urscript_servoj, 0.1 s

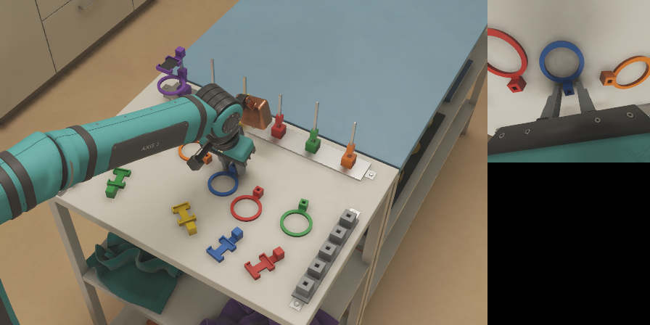R joints -9 -3 114 4 55 -14, 653 107 20, 24 9 -97, -37 93 0, 29. Camera 101 -671 1089, 40 54 -74, 80 -60 -1
servoj([-0.1575, -0.0549, 1.9813, 0.0682, 0.9564, -0.2525])
rq_move(187)

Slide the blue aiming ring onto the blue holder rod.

servoj([-0.1591, -0.0549, 1.9814, 0.0675, 0.9575, -0.2506])
rq_move(229)
